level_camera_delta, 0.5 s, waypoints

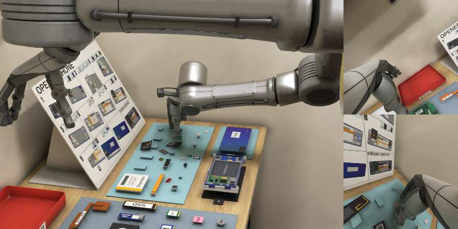R -11 714 1544, -10 100 0, -19 -2 98, 10, tips 17 32 123, 18 70 124, 6 47 80, -11 43 71. L -258 426 989, 0 100 0, 97 0 -23, 104, tips 9 10 133, 25 -112 135, 6 -113 135, -11 -113 131. Base. Camera 736, -1 39 92, 100 2 0

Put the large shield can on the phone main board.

R501519499501499501499t500500500i500500500m500500500r500500500 L500500500500500500500 B500500500
